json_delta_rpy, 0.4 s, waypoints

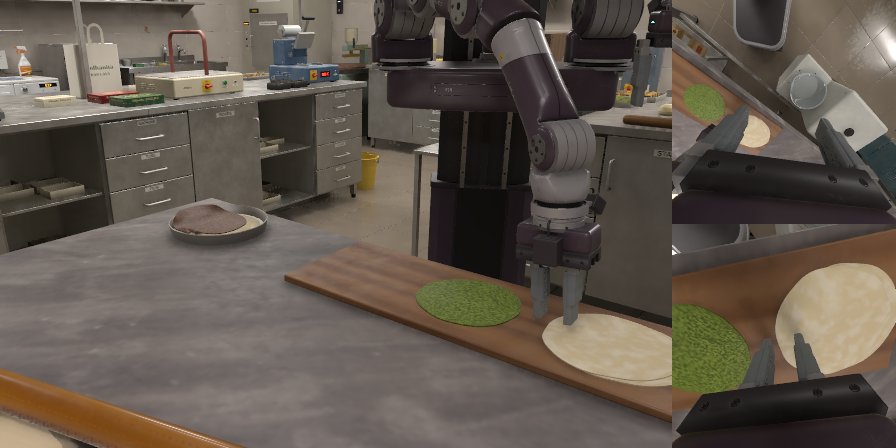R 545 59 39, 5 7 -100, 50 86 8, 30. L 341 236 301, 0 0 -100, 0 100 0, 94. Base. Camera 1292 -108 408, -93 -17 -32, -18 98 -1

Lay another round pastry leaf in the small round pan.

{"right": {"position": {"x": 1.2, "y": -1.7, "z": -12.9}}, "left": {"position": {"x": 0.2, "y": 0.3, "z": -0.1}, "rotation": {"roll": 0.0, "pitch": -0.1, "yaw": 0.0}}, "base": {"forward": 0.0, "left": 0.1, "turn_left": 0.0}}
